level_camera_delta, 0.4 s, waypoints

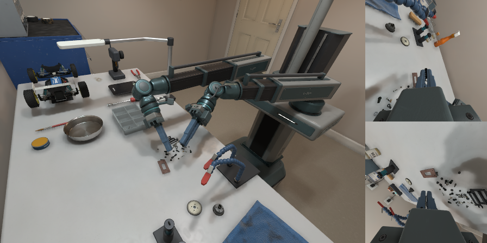R -11 471 451, 49 66 -57, 20 55 81, 4. L 41 419 435, -46 45 -77, -55 -82 -16, 4. Camera 1277, 5 61 79, 100 -9 0

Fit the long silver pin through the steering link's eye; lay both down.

R500500500500500500496 L499502506501499500496
